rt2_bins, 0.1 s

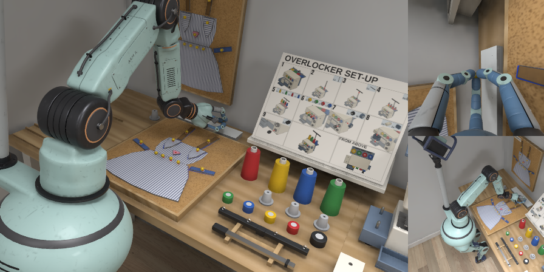R 603 -69 46, 79 -45 -42, -19 47 -86, 5, tips 0 -10 146, 9 4 146, -9 6 146. Base. Camera -525 -574 668, 78 40 -49, 50 -86 9

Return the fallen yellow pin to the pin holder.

0 129 129 126 116 130 134 255 128 128 128 128 128 128 128 128 128 128 128 128
